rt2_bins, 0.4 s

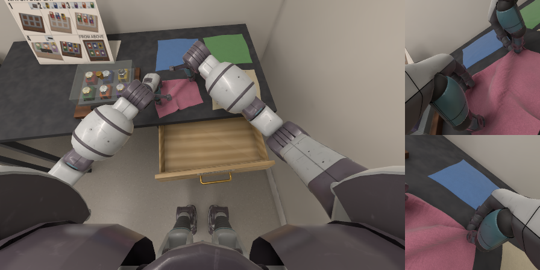R 707 61 870, 0 0 -100, 99 17 0, 0, tips 22 53 151, 29 71 154, 6 67 152. L 608 214 870, 21 1 -98, -97 -11 -21, 72, tips 22 -11 153, 30 -104 155, 6 -104 154. Base. Head 0 66. Camera 92 0 1522, 41 0 -91, 0 -100 0

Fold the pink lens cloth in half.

0 128 128 128 128 128 128 255 128 128 128 128 128 128 128 128 128 125 127 128 128 128 128 93 128 128 128 128 128 128 128 128 128 128 128 128 128 128
